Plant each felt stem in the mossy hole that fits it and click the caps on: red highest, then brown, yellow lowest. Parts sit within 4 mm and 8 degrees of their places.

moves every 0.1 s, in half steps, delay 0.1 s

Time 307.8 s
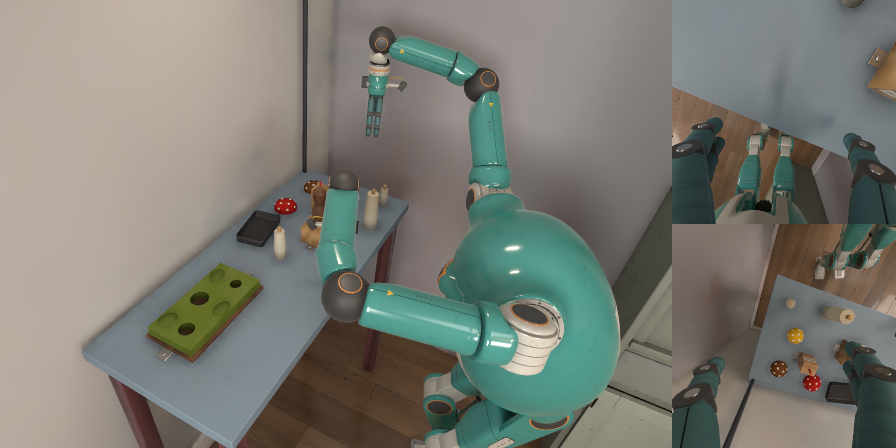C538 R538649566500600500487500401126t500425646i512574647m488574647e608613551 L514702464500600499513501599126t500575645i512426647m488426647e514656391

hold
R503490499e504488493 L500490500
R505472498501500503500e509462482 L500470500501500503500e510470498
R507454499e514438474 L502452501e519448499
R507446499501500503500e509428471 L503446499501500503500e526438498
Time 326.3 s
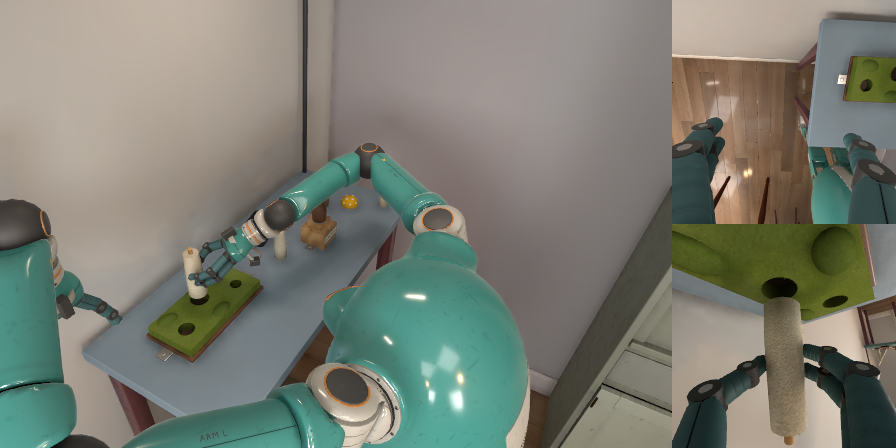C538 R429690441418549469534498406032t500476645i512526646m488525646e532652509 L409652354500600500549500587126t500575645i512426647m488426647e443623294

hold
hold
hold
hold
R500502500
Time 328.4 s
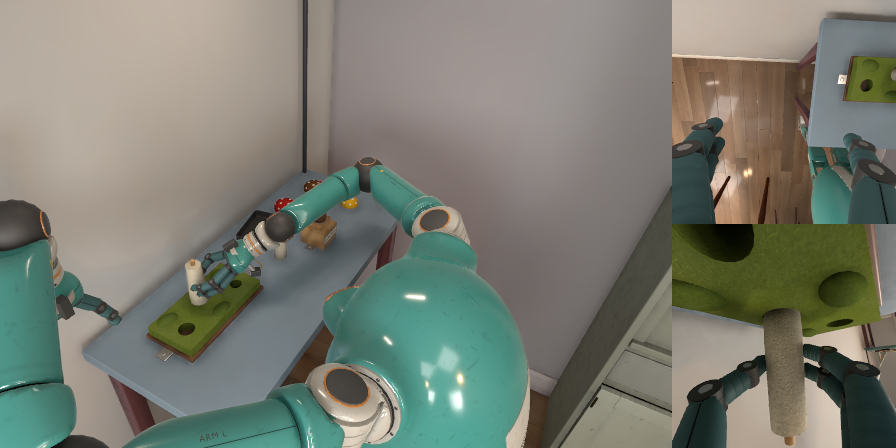C538 R429700441418549470534498406032t500476645i512526646m488525646e532663509 L409652354500600500548500587126t500575645i512426647m488426647e443623294

R500512500
R500514500
R500512500e504522497
R500510500
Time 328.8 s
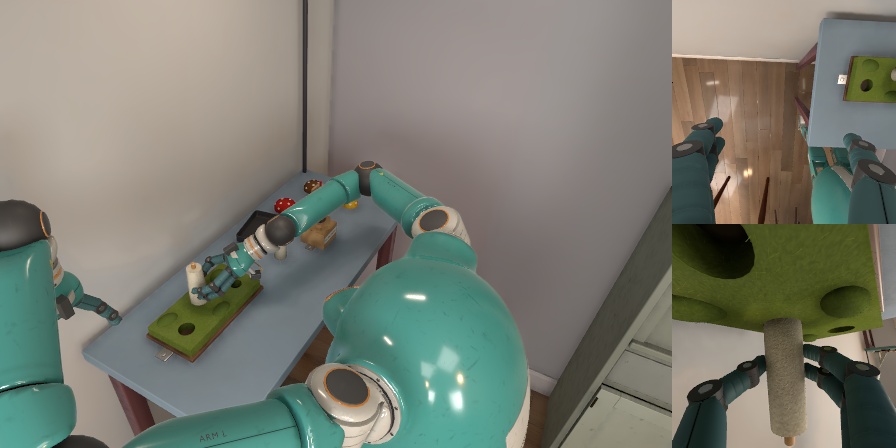C538 R429701441418548470534499406032t500476645i512526646m488525646e533665508 L409652354500600500548500587126t500575645i512426647m488426647e443623294

hold
R500510500
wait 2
R500508500t500511497i500491498m500492498
R500504500t500501500i500499500m500499500
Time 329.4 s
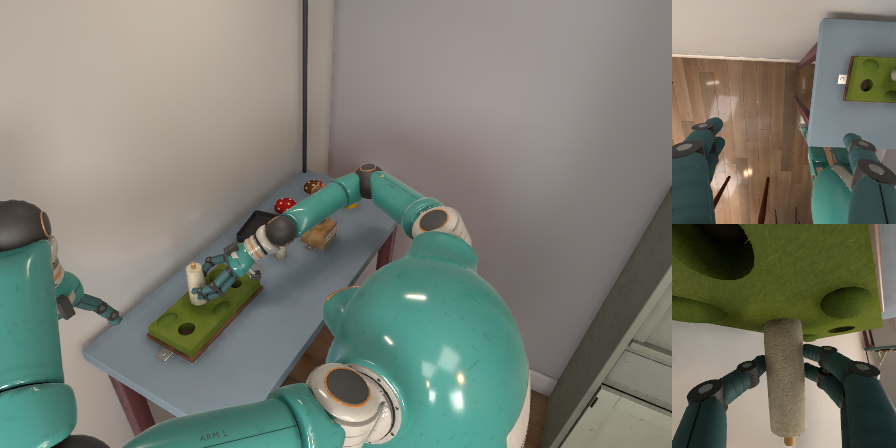C538 R429701441418548469534499406032t500476645i512526646m488524646e533667508 L409652354500600500548500587126t500575645i512426647m488426647e443623294

Rt500499500i500501500m500501500
R500502500t500498500i500503500m500503500
Rt500497500i500504500m500504500
R498496499t500492500i500507500m500507500
R498472499t500490500i500507500m500508500
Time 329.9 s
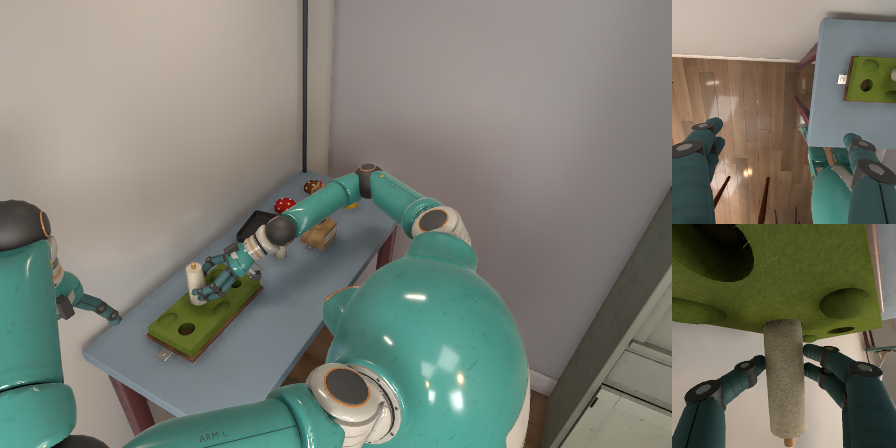C538 R429702441418549470534499406038t500473645i512528647m488527646e533667508 L409652354500600500548500587126t500575645i512426647m488426647e443623294

R502446501t500492500
R511434506503500495500e501432507
R521432511508500486500
R544438524511500476500
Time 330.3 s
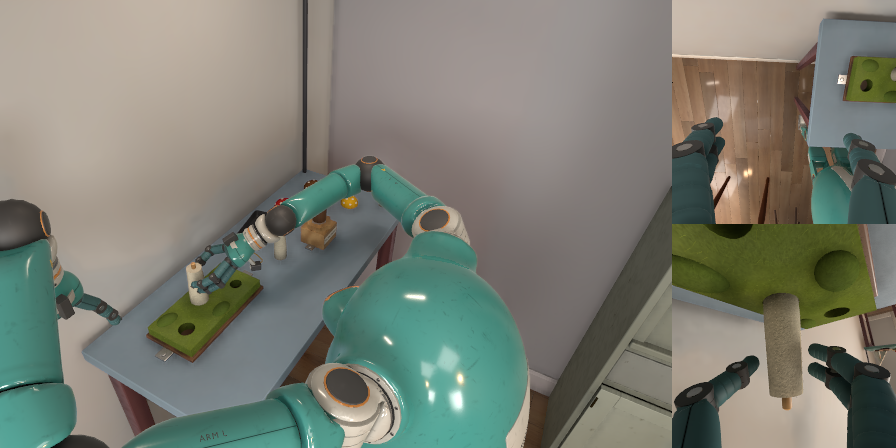C538 R431690442420552470534499406054t500464645i512535647m488535646e533654510 L409652354500600500548500587126t500575645i512426647m488426647e443624294

R566448538513500468500
R577462546515498463500
R581472552516498457500
R579480560517498455500
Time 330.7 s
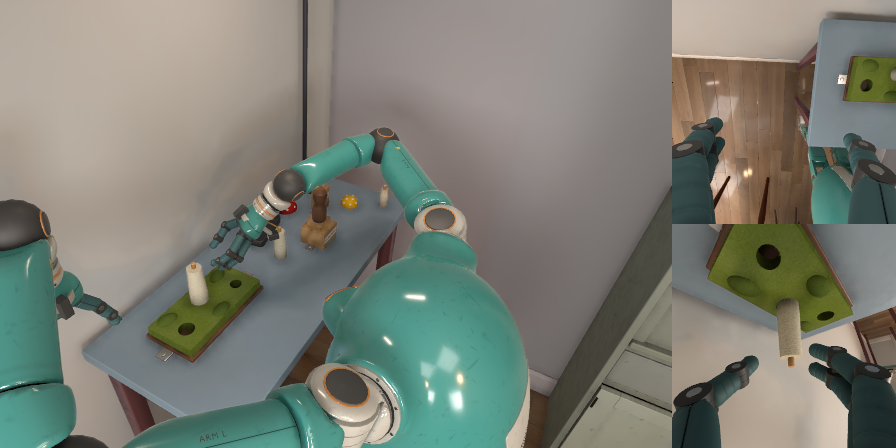C538 R443681449432569476534500406055t500463645i512535646m488535646e541640511 L409652354500600500548500587126t500575645i512426647m488426647e443623294

R572488568518498453500e529458497
R563496577518498453500e516468495
R558500583518498453500e507478495
R548508589517498455500
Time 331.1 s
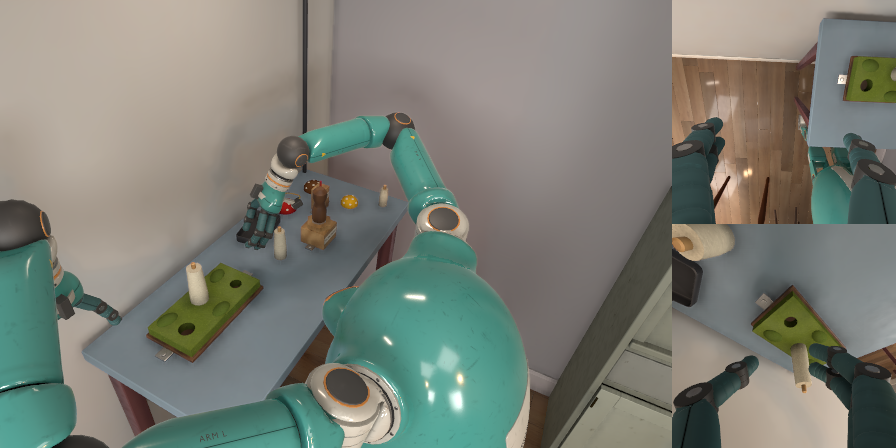C538 R462678466463592487536501407055t500463645i512535646m488535646e548629510 L409652354500600500548500587126t500575645i512426647m488426647e443623294

R539516591516498457500
R532528588515500463500
R525534577512500470500
R516534551509500480500
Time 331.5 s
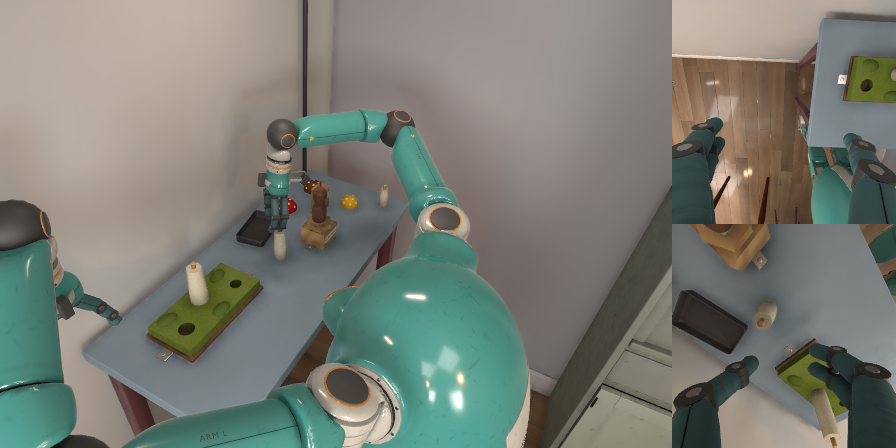C538 R471682485492600497537500407055t500463645i512535646m488535646e546630510 L409652354500600500549500587126t500575645i512426647m488426647e443623294

R506528526506500489500
R502518508503500495500
R501510503
R500504500
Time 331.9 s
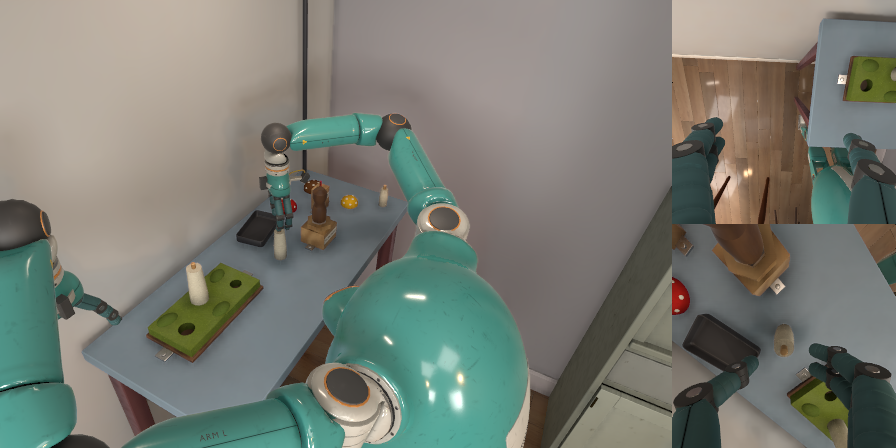C538 R473687490500600500537500407055t500463645i512535646m488535646e545631510 L409652354500600500549500587126t500575645i512426647m488426647e443623294

hold
hold
R499514502t500504500i500496500m500496500
R499528502t500505500i500495500
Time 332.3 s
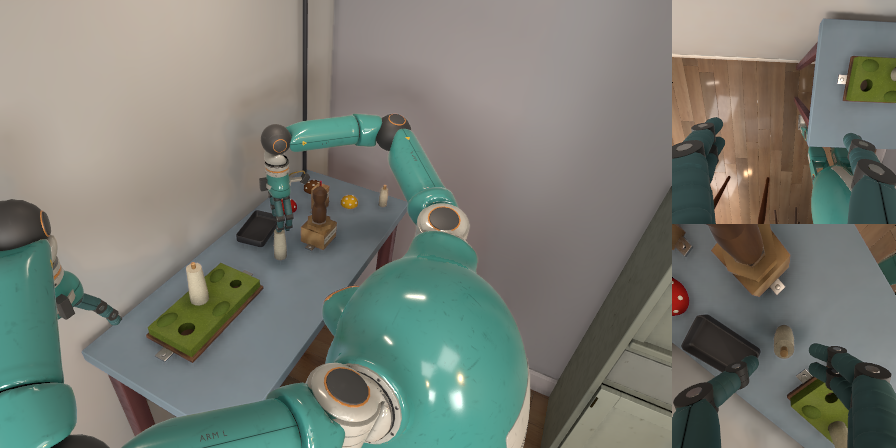C538 R473688490500600500537500407055t500463645i512535646m488535646e545632510 L409652354500600500548500587126t500575645i512426647m488426647e443623294

R499534502t500505500m500495500
R499534502t500505500i500495500m500495500
R500532500502500501500t500505500i500495500m500495500
R500530500t500505500i500495500m500496500
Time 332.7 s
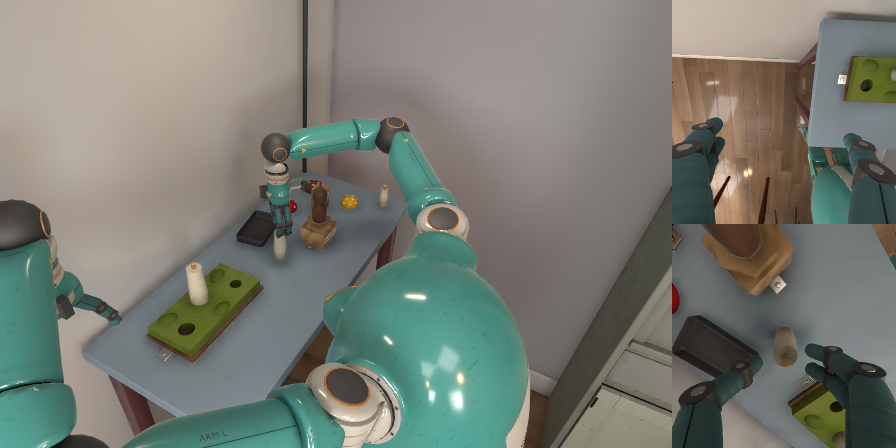C538 R473694491500600500538500407045t500468646i512530647m488530646e545634511 L409652354500600500548500587126t500575645i512426647m488426647e443623294

R500526500t500505500i500495500m500496500
R500522500t500505500i500495500m500496500
R500516500t500505500i500495500m500496500
R500510500t500505500i500495500m500496500
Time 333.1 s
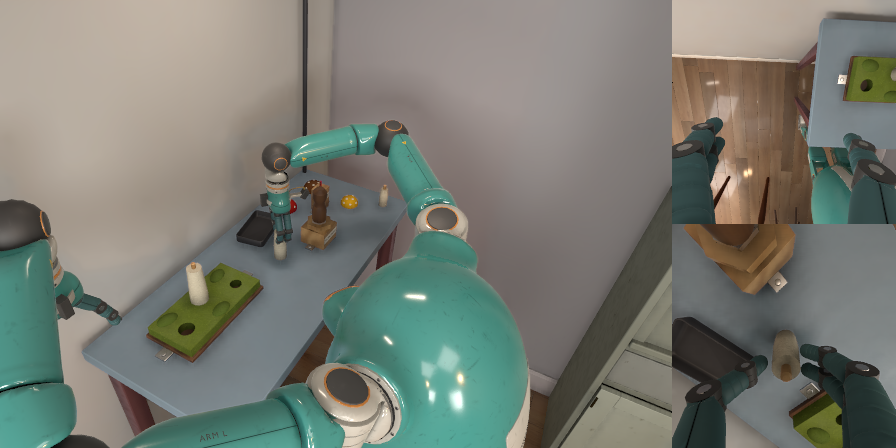C538 R473701491500600501537501407033t500475646i512524647m488525646e544637512 L409652354500600500548500587126t500575645i512426647m488426647e443623294

Rt500505500i500495500m500496500
Rt500505500i500495500m500496500
R500500500t500501500i500499500m500496500
Rt500499500i500501500m500496501
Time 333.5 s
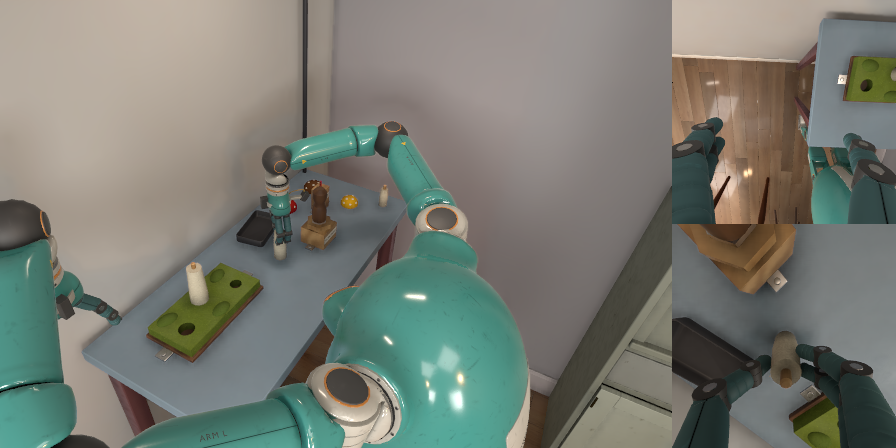C538 R473701491500600501538501407025t500479646i512520647m488521646e544637512 L409652354500600500548500587126t500575645i512426647m488426647e443623294

Rt500505498i500496498m500498499
Rt500513496i500490497m500493498
R500498500t500514495
R499482497t500514495i500490497m500492497
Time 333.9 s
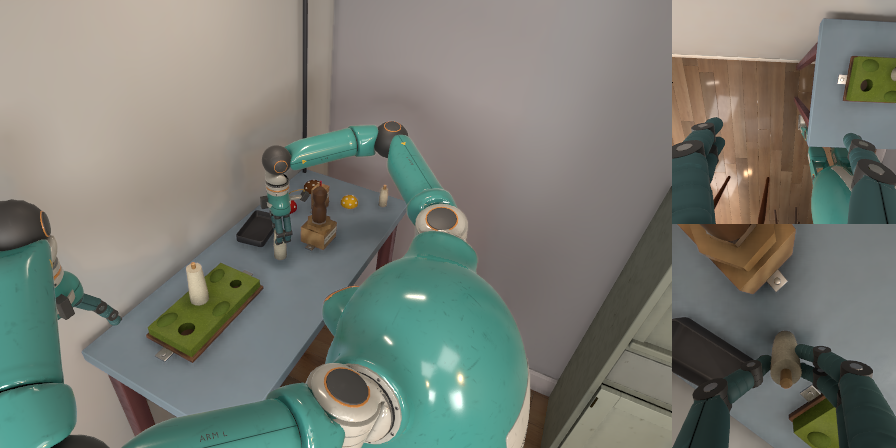C538 R473702491500600501538501407023t500480645i512520646m488520646e544637512 L409652354500600500548500587126t500575645i512426647m488426647e443623294

R498464490i500489497m500491497e498476495
R490452463500498500500e483472489
R482446436500496500500
R475450419500496500500
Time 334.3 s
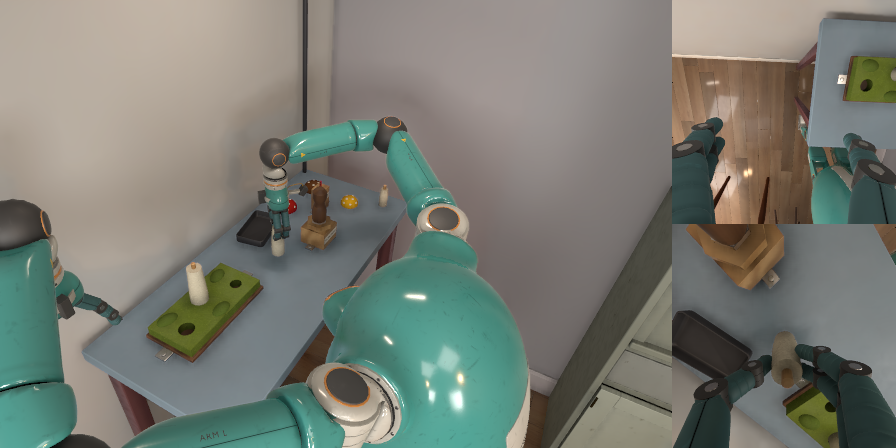C538 R471693485499600501538501408022t500481645i512520647m488520646e543633510 L409652354500600500548500587126t500575645i512426647m488426647e443623294

R472458408501494498500
R468466403499494497500
R462472405498494499500
R457476407499494502500
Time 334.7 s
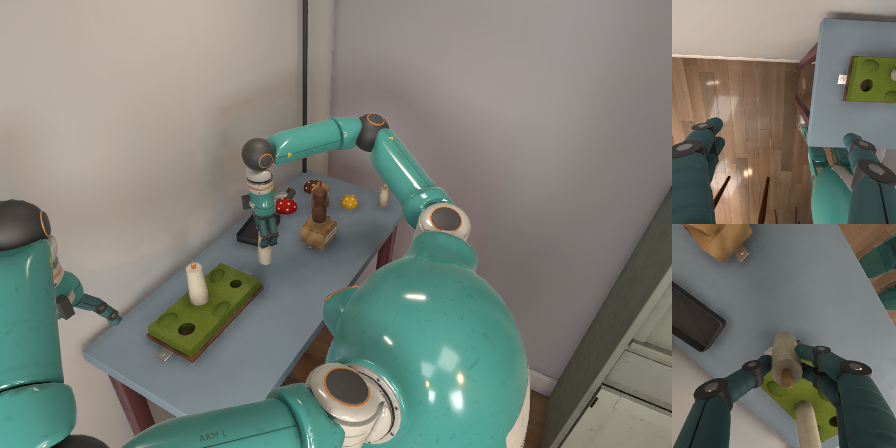C538 R465684465500600501542500409022t500481645i512520647m488520646e531629504 L409652354500600500548500587126t500575645i512426647m488426647e443623294

R453478407500494500500
R447482408500494500500e426484435
R441486412499494502500e429486430
R433490417499494502500
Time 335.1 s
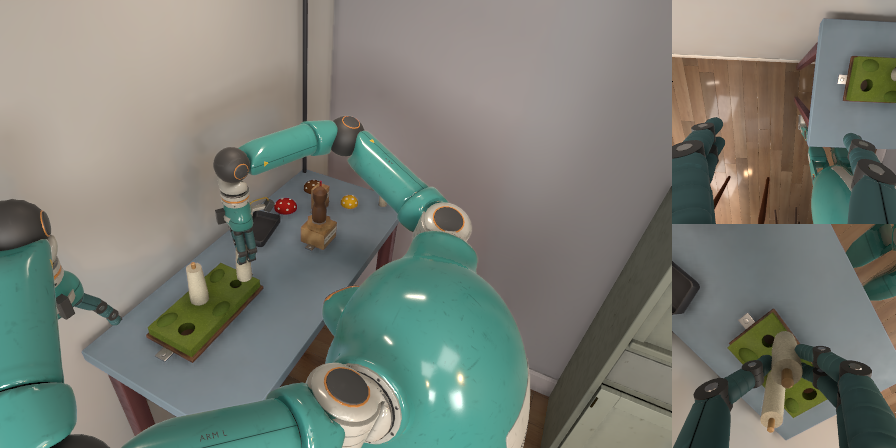C538 R454680444500600501547501412022t500481645i512520647m488520646e514626492 L409652354500600500549500587126t500575645i512426647m488426647e443623294

R429498421500494500500t500514495i500488496m500490496
R425502424500494500500
R423508427499494502500t500515494i500487496m500489496
R428520434499494502500t500517493i500486495m500488496
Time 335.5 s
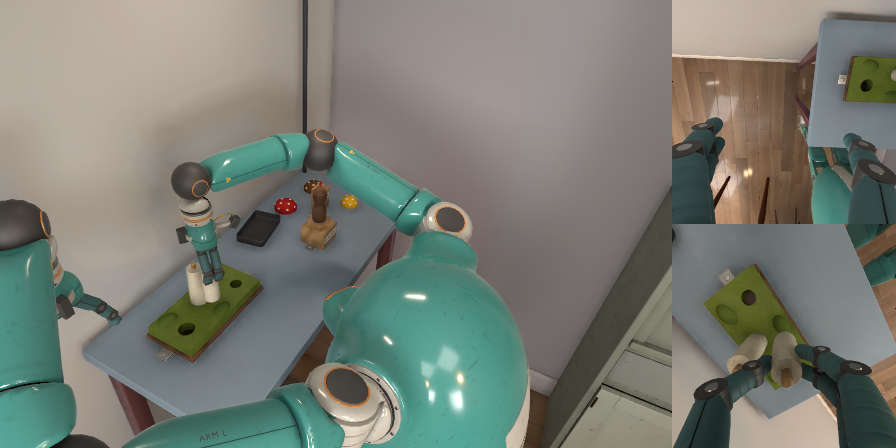C538 R438680427501600500551500414022t500481645i512519647m488520646e499626474 L409652354500600500548500587126t500575645i512426647m488426647e443623294

R438530446t500519492i500485494m500486495
R459534467501498503500
R481530485
R493522496i500485495
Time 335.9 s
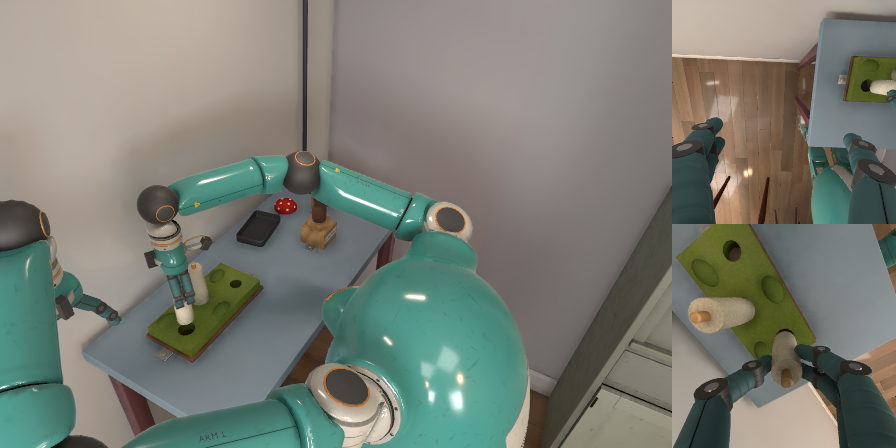C538 R426687416500600501553500415021t500481645i512519646m488520646e490632456 L409652354500600500549500587126t500575645i512426647m488426647e443623294

R497512501
R499506502
hold
hold
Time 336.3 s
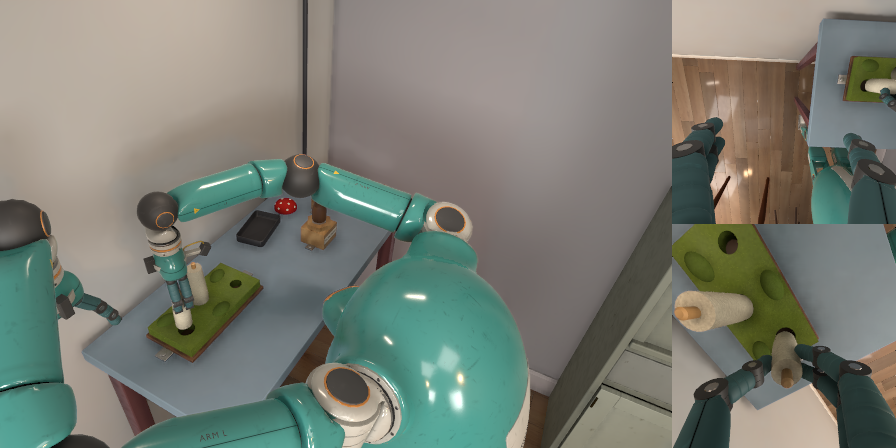C538 R426689416500600500553501415021t500481645i512519646m488520646e490633456 L409652354500600500548500587126t500575645i512426647m488426647e443623294

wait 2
R500502500
R500506500498500499500
R500510500499500497500
R501512498
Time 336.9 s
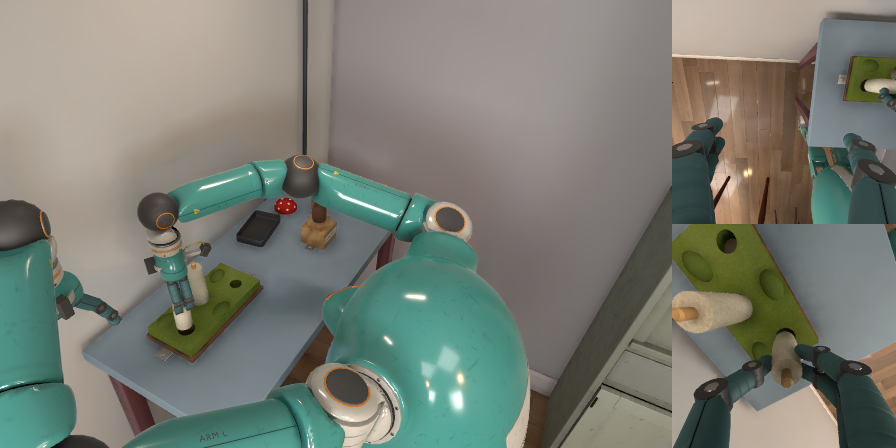C538 R426690417500600500553500415021t500481645i512519646m488520646e490633456 L409652354500600500548500587126t500575645i512426647m488426647e443623294

R503512499499500497500
R502510501
R500510500
R500512500
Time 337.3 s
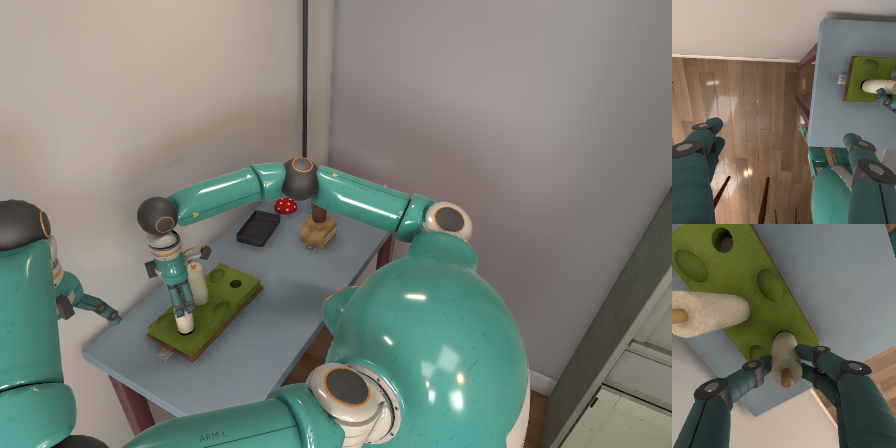C538 R426692416502600500553499415021t500481645i512519646m488520646e489635456 L409652354500600500548500587126t500575645i512426647m488426647e443623294

R500512500
R500510500
R500510500
R500512500
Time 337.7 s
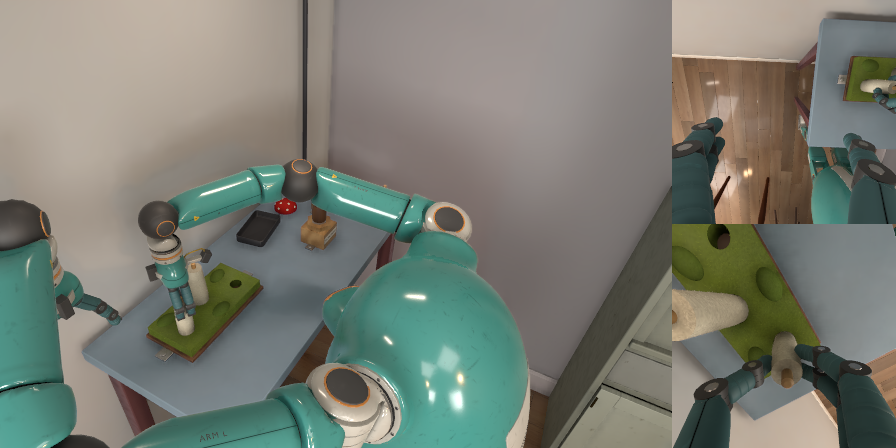C538 R426694416502600500553499415021t500481645i512519646m488520646e489636456 L409652354500600500548500587126t500575645i512426647m488426647e443623294

R500514500
R500514500
R500514500
R500514500
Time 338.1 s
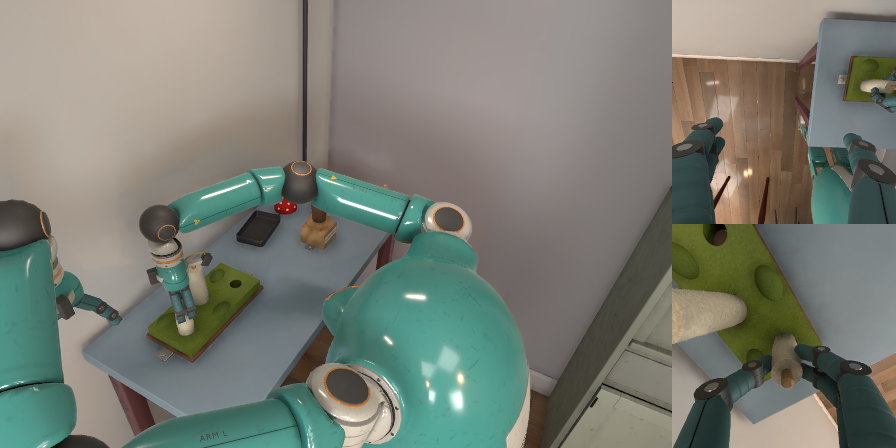C538 R426697417502600500553499415021t500481645i512519646m488520646e489637457 L409652354500600500548500587126t500575645i512426647m488426647e443623294

R500514500
R500514500
R500516500
R500512500
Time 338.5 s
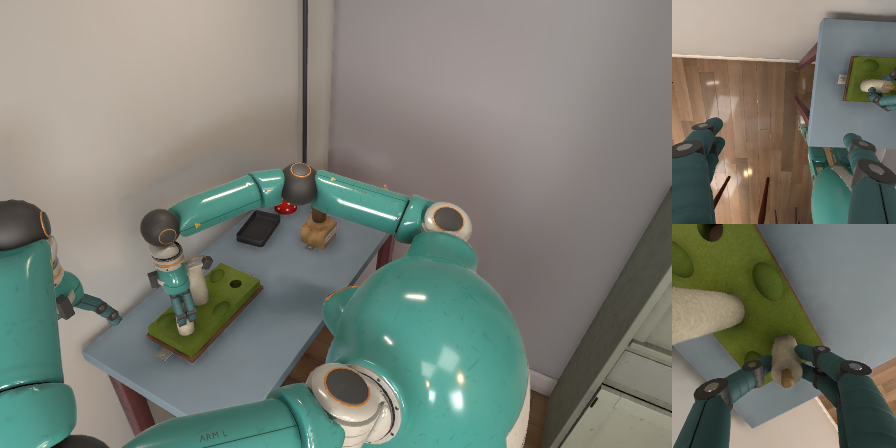C538 R426699417502600499553499415021t500481645i512519646m488520646e489639457 L409652354500600500548500587126t500575645i512426647m488426647e443623294

R500510500
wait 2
R500508500t500510497i500491498m500492498
R500504500t500501500i500499500m500499500
Rt500499500i500501500m500501500
R500504500t500498500i500503500m500503500
R500502500t500497500i500504500m500504500
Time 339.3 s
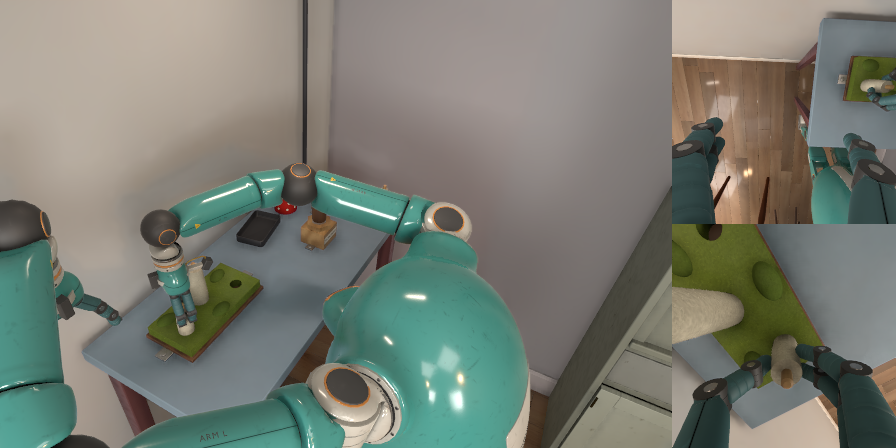C538 R426699416502600499553499415024t500479645i512520647m488521646e488639457 L409652354500600500549500587126t500575645i512426647m488426647e443623294

R500496500t500492500i500507500m500508500
R500470500t500487500i500511500m500511500
R503442504t500490500i500509500m500508500
R515422515
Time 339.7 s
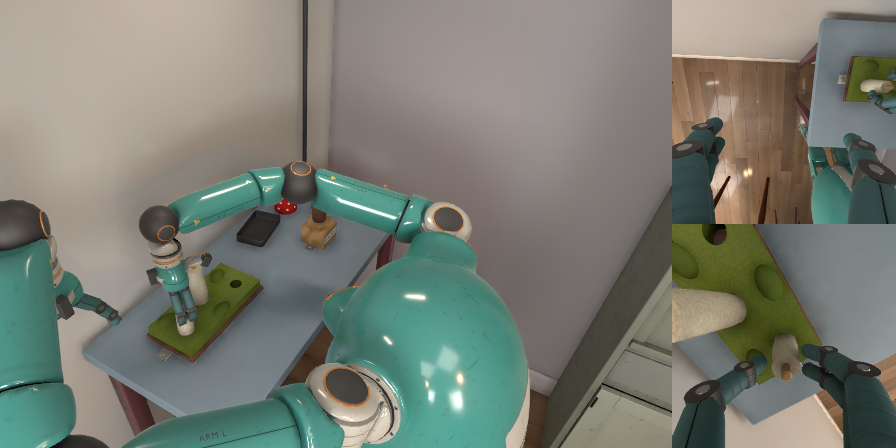C538 R426695417502600500553499415042t500470645i512528647m488529646e489637457 L409652354500600500548500587126t500575645i512426647m488426647e443623294

R529414531i500502500
R543424550
R556438564
R563452572
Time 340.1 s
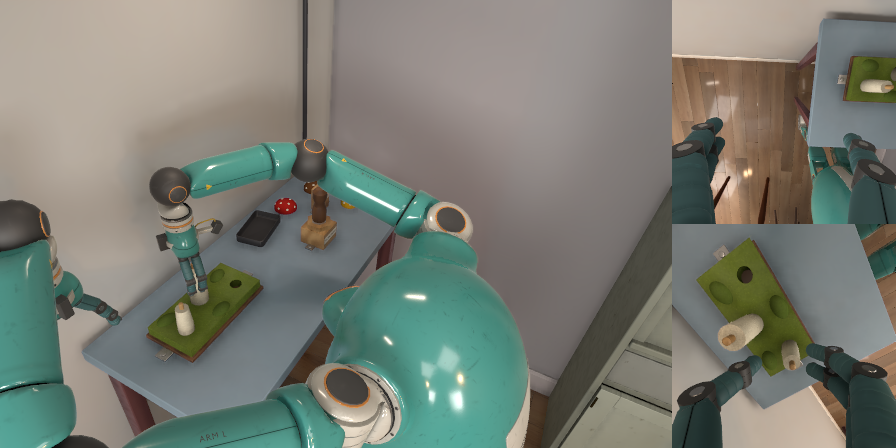C538 R435676427501600500553499415048t500467645i512532647m488532646e496626469 L409652354500600500548500587126t500575645i512426647m488426647e443623294

R568460577
R571470579
R571476579
R573482580
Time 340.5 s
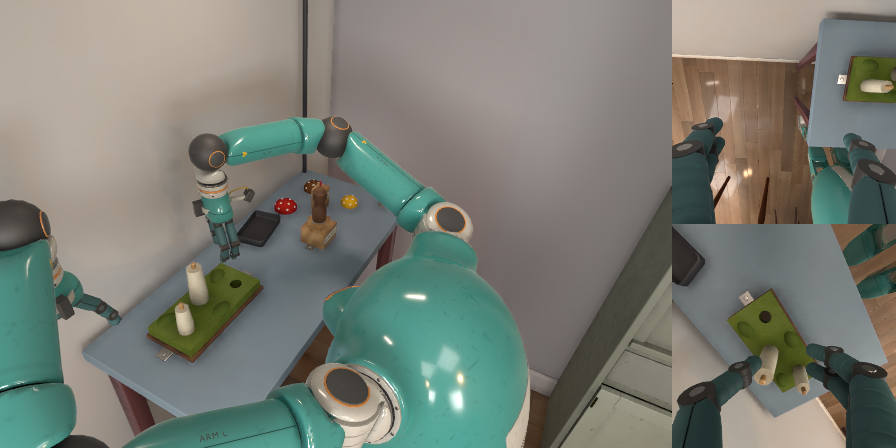C538 R451669444501600500553499415048t500467645i512532647m488532646e511622487 L409652354500600500548500587126t500575645i512426647m488426647e443623294

R573484580
R570488581
R570490581
R572494582
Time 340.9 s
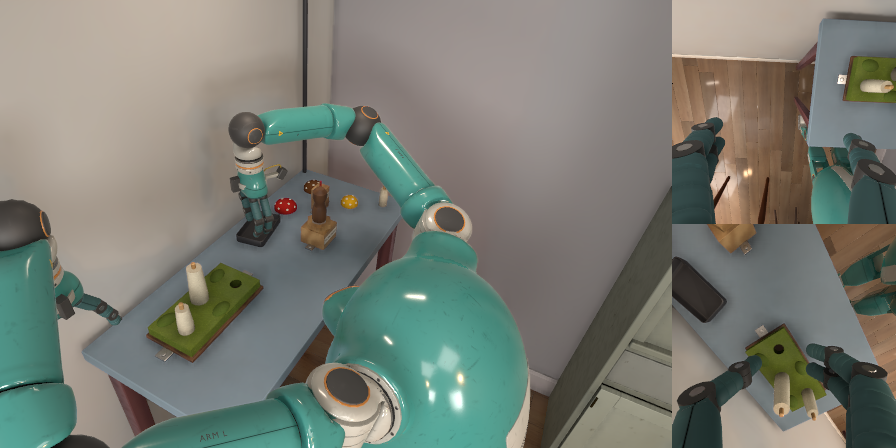C538 R467666462501600500553499415048t500467645i512532647m488532646e529622500 L409652354500600500548500587126t500575645i512426647m488426647e443623294

R572496582
R572498582e595502535
R573500580
R573502580
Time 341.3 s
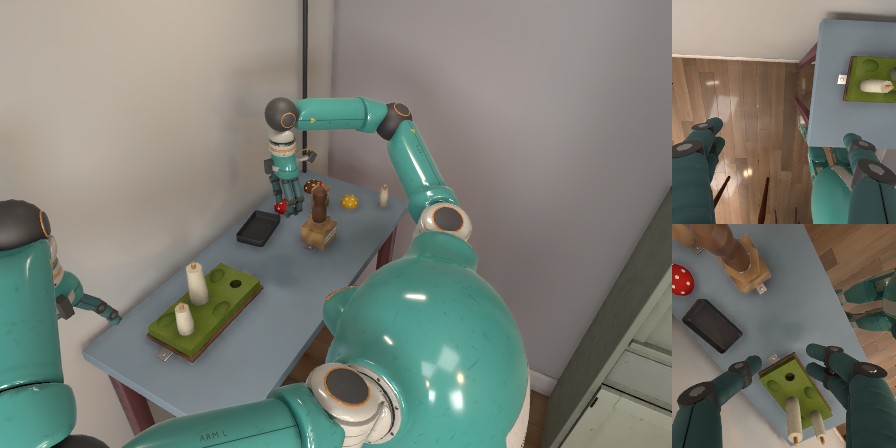C538 R481665478501600499553499415048t500467645i512532647m488532646e544623507 L409652354500600500548500587126t500575645i512426647m488426647e443623294

R572504582500500500500
R571504583
R572508582
R573510580
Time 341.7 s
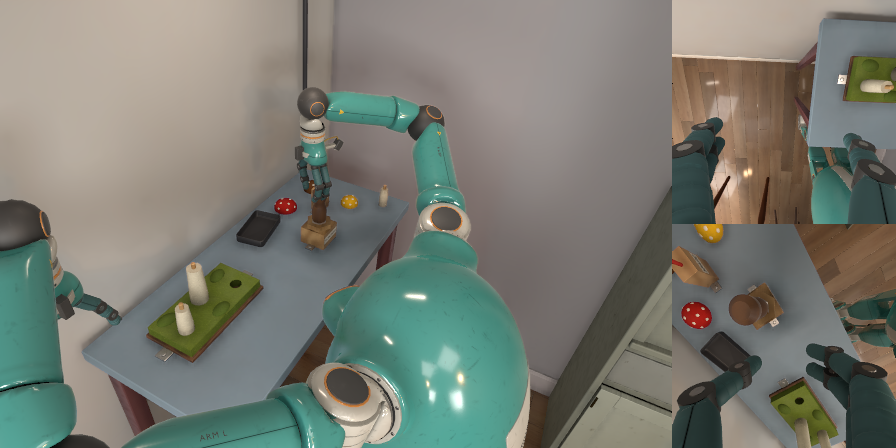C538 R497666496501600499553499415048t500467645i512532647m488532646e565625511 L409652354500600500548500587126t500575645i512426647m488426647e443623294

R570510581
R570512581
R570514581502500501500
R570516581
